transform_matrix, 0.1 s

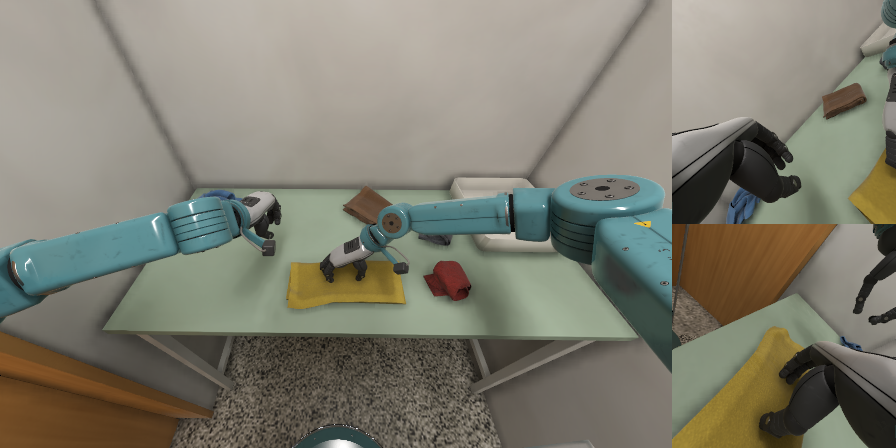R 479 -59 821, 0 0 -100, 9 100 0, 56, tips 15 11 125, 21 82 126, 4 82 125. L 538 105 964, 26 -7 -96, -93 24 -26, 20, tips 15 -29 124, 21 -64 125, 4 -64 125. Base. Head -5 46. Camera 147 -7 1366, 69 -6 -72, -9 -100 0
right matrix: -0.996 0.090 0.003 0.479 0.090 0.996 0.001 -0.059 -0.003 0.001 -1.000 0.821; gripper: 0.056; thumb: 0.015 0.011 0.125; index: 0.021 0.082 0.126; middle: 0.004 0.082 0.125
left matrix: -0.253 -0.933 0.255 0.538 -0.968 0.244 -0.067 0.105 0.000 -0.264 -0.965 0.964; gripper: 0.020; thumb: 0.015 -0.029 0.124; index: 0.021 -0.064 0.125; middle: 0.004 -0.064 0.125
base: 0.000 0.000 0.000
head: -0.088 0.803

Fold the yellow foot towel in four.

right matrix: -0.996 0.090 0.003 0.479 0.090 0.996 0.000 -0.059 -0.003 0.000 -1.000 0.819; index: 0.022 0.083 0.126; middle: 0.004 0.083 0.125
left matrix: -0.253 -0.933 0.255 0.538 -0.967 0.244 -0.067 0.105 0.000 -0.264 -0.965 0.964; index: 0.021 -0.065 0.126
